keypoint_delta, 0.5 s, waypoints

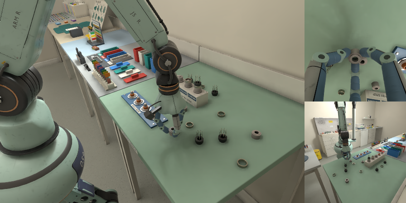R 16 450 516, 1 100 0, -27 1 96, 22, tips 0 -19 146, 16 9 146, -18 10 146. Base. Camera 497, -6 54 84, 99 11 0

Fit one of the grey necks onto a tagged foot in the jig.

R453482593490501515508500488t500509496i489494495m511495495
